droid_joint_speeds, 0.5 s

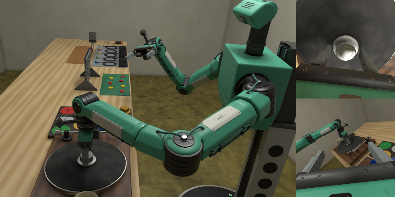R joints 35 33 -8 118 -84 65 -8, 564 -149 347, 33 94 -11, 89 -35 -28, 110. L joints 77 50 -75 83 -100 93 43, 666 362 108, 1 1 -100, 19 -98 0, 70. Torso joints 597. Camera 402 1139 729, 6 -90 -43, -99 -10 7

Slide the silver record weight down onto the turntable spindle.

[0.00, 0.00, 0.00, 0.00, 0.00, 0.00, 0.00, 0.00, 0.14, 0.16, 0.10, 0.37, -0.05, 0.06, 0.19, 0.36, 0.000]
